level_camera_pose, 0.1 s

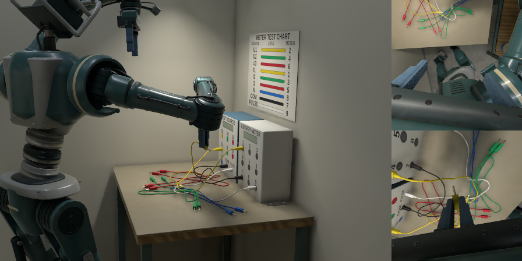R 32 341 1547, 1 100 0, -60 1 -80, 11. L -210 13 1499, 5 99 -14, 1 -14 -99, 110. Base. Camera 520, 0 19 98, 100 -1 0
R508585637501600500440501420011 L448503625505599486501486401110 B500500500

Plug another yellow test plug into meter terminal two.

R515581632506600500480501402000
